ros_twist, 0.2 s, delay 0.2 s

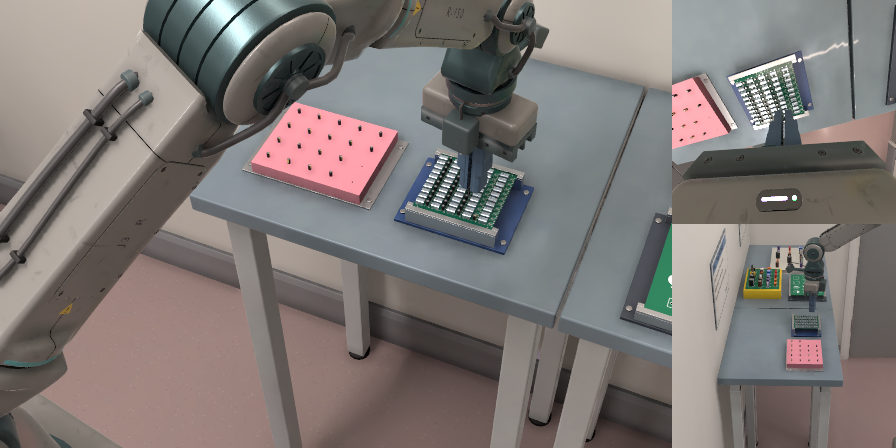R 618 -162 874, 0 0 -100, -6 -100 0, 3. Camera -48 -481 1651, 52 40 -76, 56 -83 -5

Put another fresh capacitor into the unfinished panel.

twist: {linear: {x: -0.002, y: -0.004, z: -0.046}, angular: {x: 0.01, y: 0.00, z: 0.09}}
gripper: {position: 0.000}
